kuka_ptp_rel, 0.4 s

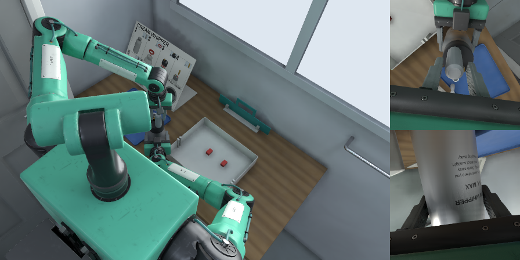R joints 46 -5 -104 75 -34 -46 98, 502 290 107, 69 66 -30, -69 72 0, 79. L joints 98 55 -117 118 84 -70 101, 492 270 261, 0 0 -100, -61 79 0, 38. Torso joints 817. Base. Camera -99 -277 1270, 51 31 -80, 60 -79 7

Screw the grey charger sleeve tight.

R: GRIP(68.9)
L: PTP_REL {A1 -0.07, A2 -0.03, A3 0.08, A4 -0.01, A5 0.03, A6 -0.01, A7 -5.74}
L: GRIP(0.3)
